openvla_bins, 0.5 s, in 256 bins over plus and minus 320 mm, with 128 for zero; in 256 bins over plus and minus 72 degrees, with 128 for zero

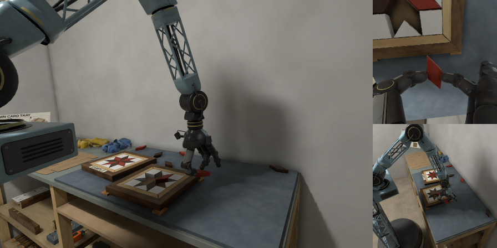R 48 187 828, 8 97 21, 63 -21 74, 28, tips 0 -28 157, 30 111 168, 0 23 160, -30 101 173. Base. Camera 420, -4 -98 -17

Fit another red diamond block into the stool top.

78 137 131 131 183 138 22 128 128 128 128 128 128 128 128 128 128 128 128 128 128 128
